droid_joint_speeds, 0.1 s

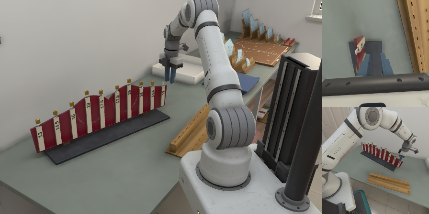R joints 92 46 74 1 59 -123, 40 -653 196, 1 -1 -100, -51 86 -1, 22. Torso joints 532. Base. Camera 461 682 768, -25 -85 -46, -97 26 4

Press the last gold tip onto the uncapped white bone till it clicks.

[0.31, 0.04, 0.18, -0.04, -0.22, -0.48, 0.79, 0.000, 0.000, 0.000, 0.00]
